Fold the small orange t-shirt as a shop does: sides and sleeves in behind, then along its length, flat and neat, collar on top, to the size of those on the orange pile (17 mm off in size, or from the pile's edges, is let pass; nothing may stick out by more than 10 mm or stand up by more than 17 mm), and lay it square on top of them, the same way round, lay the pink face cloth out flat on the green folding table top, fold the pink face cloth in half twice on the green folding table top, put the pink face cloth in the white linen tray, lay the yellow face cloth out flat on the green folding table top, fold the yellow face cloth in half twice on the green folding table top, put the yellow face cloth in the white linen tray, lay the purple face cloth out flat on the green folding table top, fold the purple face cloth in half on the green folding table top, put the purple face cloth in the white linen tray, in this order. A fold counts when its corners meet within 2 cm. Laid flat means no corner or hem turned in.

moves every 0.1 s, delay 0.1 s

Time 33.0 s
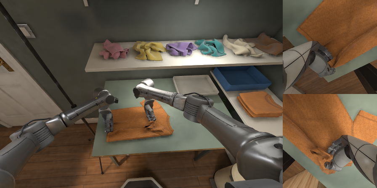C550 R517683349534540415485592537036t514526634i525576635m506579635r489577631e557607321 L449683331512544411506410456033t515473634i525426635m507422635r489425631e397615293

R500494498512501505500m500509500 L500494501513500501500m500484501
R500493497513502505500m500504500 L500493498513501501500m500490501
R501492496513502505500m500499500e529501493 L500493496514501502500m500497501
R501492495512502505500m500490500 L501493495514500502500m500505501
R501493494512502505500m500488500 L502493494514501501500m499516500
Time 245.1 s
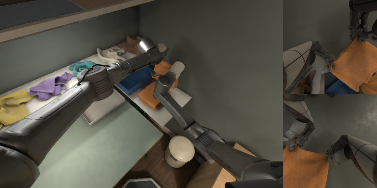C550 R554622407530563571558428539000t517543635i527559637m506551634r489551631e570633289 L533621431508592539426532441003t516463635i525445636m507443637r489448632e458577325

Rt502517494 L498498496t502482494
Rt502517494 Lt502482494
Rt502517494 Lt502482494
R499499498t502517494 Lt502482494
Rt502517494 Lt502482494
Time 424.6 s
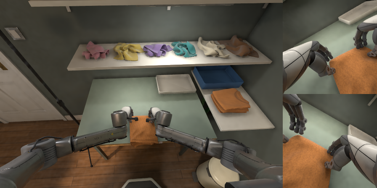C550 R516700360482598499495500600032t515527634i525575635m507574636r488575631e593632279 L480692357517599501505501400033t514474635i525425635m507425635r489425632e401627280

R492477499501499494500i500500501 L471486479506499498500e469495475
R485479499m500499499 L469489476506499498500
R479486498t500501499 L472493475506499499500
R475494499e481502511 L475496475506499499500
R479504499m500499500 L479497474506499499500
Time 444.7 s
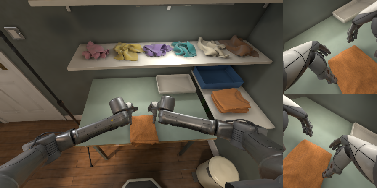C550 R516685358482595474489524596091t510497634i525604636m507604635r488605631e602618294 L483685356520595477499476403090t510502634i525396636m507396635r488395631e404626283

R499507507496500499500 L498507507495500500500
R499515502498500500500 L499515502
R500524500 L500524500
R501525498e491507498 L500525498
R500519496 L500519497
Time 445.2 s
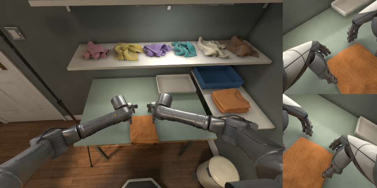C550 R516692361483593468489531594091t510497634i525604636m507604635r488605631e596618298 L483692359520593470499469405090t510502634i525396636m507396635r488395631e409625288

R500510497 L499511496
R500503498 L499504497
hold
hold
R500499496 L500499496
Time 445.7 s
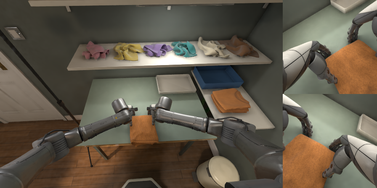C550 R516698360483593468489530595091t510497634i525604636m507604635r488605631e595619297 L483698358520593470499470405090t510502634i525396636m507396635r488395631e411627286

R500499493 L500499493
R500499492 L500499492
R500499492 L500499492
R501499492 L500499492
R500499492 L500499493
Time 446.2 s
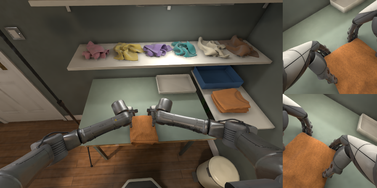C550 R516698357483593468489530595091t510497634i525604636m507605635r488606631e596620296 L483698355520593470499470405090t510502634i525396636m507395635r488395631e409628284

R500499493 L500499493
R500500493 L501499493
R500500495 L501499495
hold
hold
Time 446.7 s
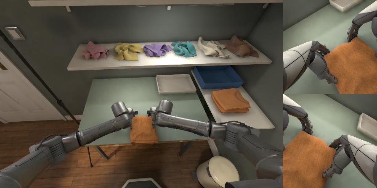C550 R516698354483593468489530595091t510497634i525605635m507605635r488606631e597621294 L483698353520593470499470405090t510502634i525396636m507395635r488395631e409628282

L499500499
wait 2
L500499499
R500499499
R500499502 L500499503
R500499506 L500499506
R499499508 L500498507
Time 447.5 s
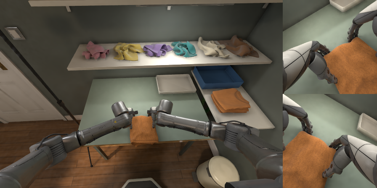C550 R516698355483593468489530595091t510497634i525605635m507605635r488606631e597621294 L483698354520593470499470405090t510502634i525396636m507396635r488395631e409628283

R499499508 L499498508
R499498507 L499499508
R499498506 L499499506e503494509
R500499504 L499498503e501495507
hold
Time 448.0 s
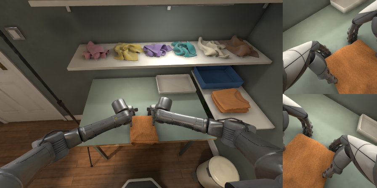C550 R516698359483593468489531595091t510497634i525605636m507604635r488606631e595620296 L483698358520593470499470405090t510502634i525396636m507396635r488395631e410627286

hold
L500499499
R500497499t500502500i500499500m500498500r500498500 L500498500i500501500m500502500r500502500
R499490502t501505500i500495500m500495500r500495500 L500490503t501496500i500505500m500505500r500505500
R499480505m500495500r500494500 L499480504m500505500r500506500
R500470498t501505500i500496500m500495500r500494500 L500470498i500504500m500505500r500506500
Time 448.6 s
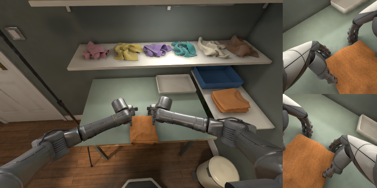C550 R516696360483593468489530595087t510500634i525603636m507602635r488603631e595619297 L483696359520593470499470405087t510501634i525398636m507398635r488397631e410626287

R501464488t500501500i500499500m500499500e515487504 L501465488t501497500i500504500m500504500
R501473482501500500500t500506500i500497500m500498500e514492499 L501473482501500500500t501496500
R501486480503500500500t500501500i500499500 L501485479503500500500t500499500i500501500m500501500
R501494478507500501500t500502500i500499500 L501493478507500500500t500494500i500503500m500502500
R500494477510500501500t500499500i500499500m500499500 L501495478510500500500t500499500i500501500m500501500
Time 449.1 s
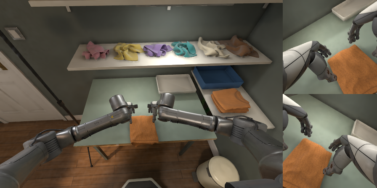C550 R517683355483594471489528596076t511506634i525598635m507598635r488597631e602616296 L483683353520594473500473404076t511496634i525403636m507403635r488403631e404625285

R501495476513501502500 L502496476513500499500t500496500i500503500m500501500
R501497475516501502500 L503497475516500499500t500502500i500499500m500499500
R501498474518500502500 L503498474518500500500e493514465
R500498474519500503500 L502498474519500500500i500498500
R500499475519501503500e505517456 L503499475519500500500
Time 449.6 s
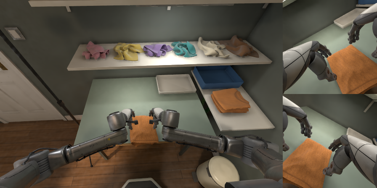C550 R517681345480598493490505599075t511505634i525597635m507597635r488597631e608624278 L484681343520598496500496400072t511493634i525405636m507404635r488403631e399632268

R500500476518501503500 L503500476518500500500
R500501477517500503500 L503501477517499501500
R501502477516500502500 L504502477516499503500
R501503477515500502500 L504502477515499504500e505507472
R500503477515499502500e500505465 L504503476515499504500e504505475
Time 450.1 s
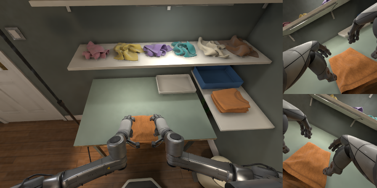C550 R518679333476593529492468595075t511505634i525597635m507597635r488597631e610632255 L485680332517593531501532405075t511495634i525404636m507404635r488403631e400639248

R500504476516497502500e501502468 L504504476516499505500
R500506476517496502500e502501471 L504506475517499507500
R500508475517495502500e503499480 L504507475518499508500
R500509476516495502500 L505508476517499508500
R500510478515495502500 L505510479516499507500
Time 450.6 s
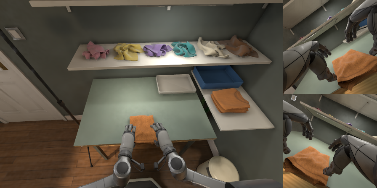C550 R518681323472581552490444582075t511505634i525597635m507597635r488597631e610633239 L486681321507583556498556417075t511495634i525404636m507404635r488403631e403642236

R499511480514494501500 L504511480515499506500
R499511484512495501500 L503511483512499505500
R499512487509496501500 L503511487509499505500
R498514491506497501500 L502513492506500503500
R498516495503498500500 L501516496503500502500
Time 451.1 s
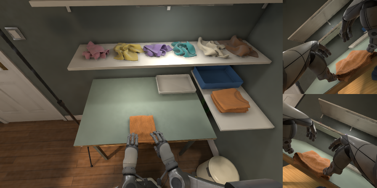C550 R517686313464563569485423562075t511505634i525597635m507597635r488597631e611633240 L488686312496563578491577437075t511495634i525404636m507404635r488403631e410644233

R497522499 L500522499
R497528502 L500528501500500500500
R498527502 L500527503
R499521502 L499520503
R499511500 L500510500
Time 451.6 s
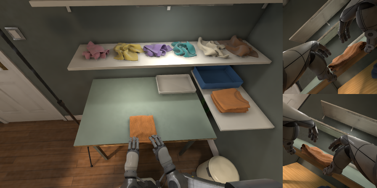C550 R516698313463560571484421559075t511505634i525597635m507597635r488597631e604636244 L488699312495560580490579440075t511495634i525404636m507404635r488403631e416646235

L500503498
hold
L499499499
hold
hold
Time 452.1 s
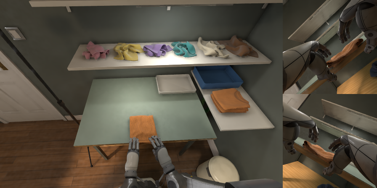C550 R516701313463561570484421560075t511505634i525597635m507597635r488597631e603637245 L489702312495560580490579439075t511495634i525404636m507404635r488403631e418646236

R500500500503501500500t501503500i500497500m500496500r500496500 L500500500502501499500t500498500i500503500m500504500r500504500
R500501500505502500500t501505500i500495500m500495500r500495500 L500501500505502498500t501496500i500505500m500505500r500505500
R499502500506502500500r500495500 L500502501506502498500
R499502501507502501500t500504500i500498500m500499500 L500502502507502497500t501496500m500502500
R499502503507502501500t500508500i500496500m500498500r500499500 L500501504506502497500t500497500i500502500m500501500
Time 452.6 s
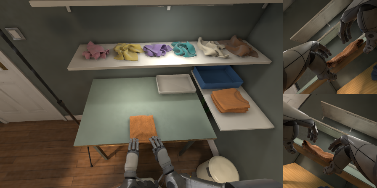C550 R516702314465556575485418555067t512509634i525592635m507592635r488593631e600639245 L489702312498556583491582444067t512492634i525408636m506408635r488408631e418646238

R499501505505502500500t500501500i500499500m500499500 L500501506504501498500t500500499i500501500
R499501508503501500500 L501501509503501499500t500498500i500501500m500501500
R499501510 L501500511t500499500i500499500
R499500510 L501500510t500500501
R499500508t500499500 L500500507t500501500
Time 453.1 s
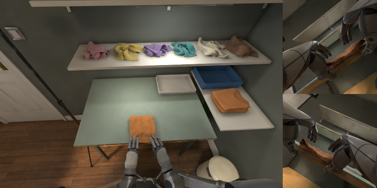C550 R516703318466549580488413548063t512512634i525591635m507591635r489592631e595641248 L489703317502549587492587451063t512489634i525409636m506409635r488408631e422646242

R499499504 L500499504
R499499501
hold
hold
R500499498t500502500i500498500m500498500r500498500 L499499498t500498500i500502500m500502500r500502500
R501498497t501505500i500495500m500495500r500495500 L499499497t501495500i500505500m500505500r500505500
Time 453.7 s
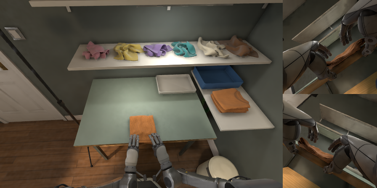C550 R516703321466550580487413548064t512511634i525591635m507591635r489592631e594641249 L489703319502550587492587451064t512490634i525409636m506409635r488408631e422646243

R502498497t501508500i500492500m500492500r500492500 L498498496t501492500i500508500m500508500r500508500
R502497497t502510500i500490500m500490500r500490500 L498497496t502490500i500510500m500510500r500510500
R501496498t502511500i500489500m500489500r500489500 L498496497t502489500i500511500m500511500r500511500
R501496498t500502500i500498500m500499500r500494500 L499496498i500505500m500505500r500505500
R500496499t500507499i500496499m500498499r500495500 L499496499t500498500i500505500m500504500r500504500
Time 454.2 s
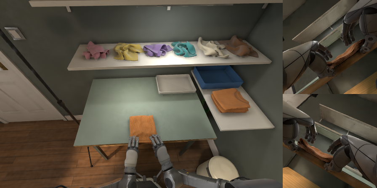C550 R516702320466550580487414549041t514522634i525579636m507579635r489580631e596640248 L489702318502550587492587451041t514478634i525421636m506421635r489420631e420646242

R500497499t500499500i500497500m500497500r500499500 L499497499t500501500i500501500m500501500r500503500
Rt500503500r500499500 Lt500498499i500504499m500502499r500506500
Rt500503500i500498500m500499500r500497500 Lt500499500i500501500m500501500r500501500
Rt500500501i500499500m500499500r500499500 Lr500500501
Rt500501500i500499500r500499500 Lt500495500i500503500m500502500r500502500
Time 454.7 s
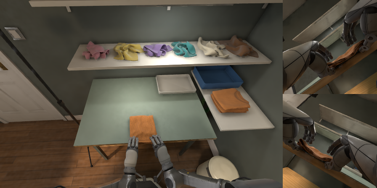C550 R517701319466550580487414549032t515527634i525574635m507576635r489574631e597640248 L489701318502550587492587451033t514474634i525426635m506425635r489426631e420646242

Rt500499500i500501500r500502500 Lt500499500i499500500m500499500r500499500
Ri500501500r500501500 Lt500497500i500502500m500501500r500501500
R500500499t501503500i500497500m500497500r500496500 L499500499t500494499i500504499m500503499r500503500
R500501498t501504500i500495500m500495500 L499501498t500500501i500501500m500501500r500502500
R501501498t501504500i500495500m500495500r500495500 L499501497t500499500i500503500m500503500r500504500
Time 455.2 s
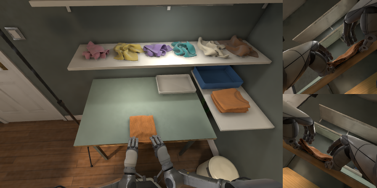C550 R517701319466550580487413549031t515527634i525574635m507574635r489574631e597640248 L489701318502550587492587451026t515470634i525428635m506427635r489427632e420646242

R501502497t501504500i500495500m500495500r500495500 L499501497t500498501i500503501m500504501r500506500
R501502497i500495500m500495500r500495500 L498502497t501496500i500504500
R500501497t500503500i500495500m500495500r500495500 L498502497t501496500i500505500m500505500r500506500
R500501498t501503500i500495500m500495500r500495500 L499502497t501495500i500506500m500506500r500506500
R501502498t501504500i500495500m500495500r500495500 L499502497i500505500m500506500r500506500
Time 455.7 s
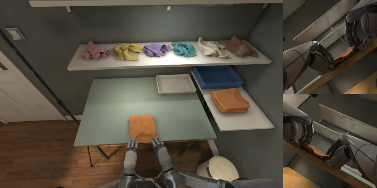C550 R517702318466550580487413549016t516533634i525565636m507565635r489565631e596640248 L488702317502550587492587451016t516466634i525434636m506433636r489436632e420646242

R501501498t501504500i500495500m500495500r500495500 L499501498t501496500i500506500m500506500r500506500
R500500498t501504500i500494500m500495500r500495500 Lt501495500i500506500m500506500r500506500
Rt501504500i500494500m500495500r500495500 Lt501495500i500506500m500506500r500506499
Ri500494500m500494500r500495500 Lt501495500i500507499m500506499r500506499
Rt501505500i500493498m500494499r500495500 Lt501493500i500508499m500507499
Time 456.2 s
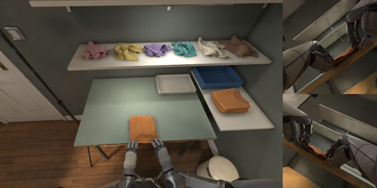C550 R517703318466550580487413549005t516537634i525558636m507558636r489557632e596640248 L488703316502550587492587451005t516462635i525441636m506441637r489445631e420646241

Rt501506500m500493499r500495500 Lt501496499m500508499
Rt501505499i499496499m500497499 Lt501490497i498506498m500505498
Rt501512497i498493498m499495498 Lt502482495i497509497m499507496
Rt502517494i497490496m499493496 Lt503478493i497510496m499507495
Rt502518494i497489496 Lt503479493m499508496
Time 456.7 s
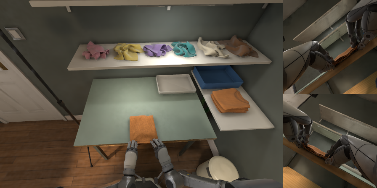C550 R517703318466550580487413548003t516536636i526555636m507556637r489552632e596640248 L488703316502549587492587451002t516462636i525445636m507443637r489448631e420646242

Rt502518494m499492496 Lt503480494
R500500498t502518494 L500500497t502480494
R500499496t502518494 L500500495t502480494
R500499494t502519494 L500499494t502480494
R500499493t502519494 L500499493t502481494
